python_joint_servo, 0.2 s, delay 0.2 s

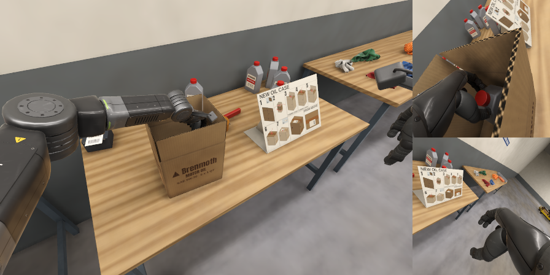R joints 119 81 -87 140 70 -111 88, 330 -368 1219, 11 -9 -99, 75 -64 14, 58, tips 15 10 125, 24 83 125, 6 83 125, -10 40 66, -22 39 60. L joints 90 14 -111 65 74 -40 43, 630 28 975, 0 -1 -100, -93 36 0, 47, tips 15 -16 124, 23 -78 126, 6 -78 126, -10 -41 66, -22 -39 60. Torso joints 388. Base. Head 0 43. Camera 75 -2 1485, 72 0 -69, 0 -100 0
right.servo_j([2.082, 1.407, -1.522, 2.442, 1.230, -1.931, 1.539])
right.gripper.move(0.058)
right.move_thumb(0.015, 0.010, 0.125)
right.move_index(0.024, 0.083, 0.125)
right.move_middle(0.006, 0.083, 0.125)
right.move_ring(-0.010, 0.040, 0.066)
right.move_little(-0.022, 0.039, 0.060)
left.servo_j([1.577, 0.250, -1.937, 1.129, 1.298, -0.697, 0.745])
left.gripper.move(0.047)
left.move_thumb(0.015, -0.016, 0.124)
left.move_index(0.023, -0.078, 0.126)
left.move_middle(0.006, -0.078, 0.126)
left.move_ring(-0.010, -0.041, 0.066)
left.move_little(-0.022, -0.039, 0.060)
torso.move(0.388)
base.move(0.000, 0.000, 0.000)
head.move(-0.001, 0.759)

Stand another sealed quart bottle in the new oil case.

right.gripper.move(0.059)
right.move_index(0.024, 0.084, 0.125)
right.move_middle(0.007, 0.084, 0.125)
right.move_little(-0.021, 0.039, 0.060)
left.servo_j([1.678, 0.289, -1.868, 1.189, 1.370, -0.811, 0.694])
left.gripper.move(0.058)
left.move_thumb(0.015, -0.010, 0.124)
left.move_index(0.023, -0.083, 0.126)
left.move_middle(0.006, -0.084, 0.126)
left.move_little(-0.021, -0.039, 0.060)
head.move(-0.004, 0.759)
